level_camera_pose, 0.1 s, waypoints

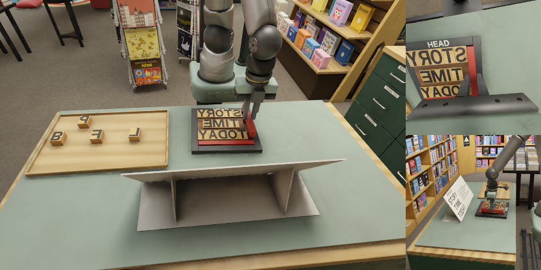R 155 426 531, 0 100 0, 100 0 4, 15. Camera 498, 1 70 72, 100 -2 0
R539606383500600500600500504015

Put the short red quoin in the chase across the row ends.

R539609383500600500600500504008
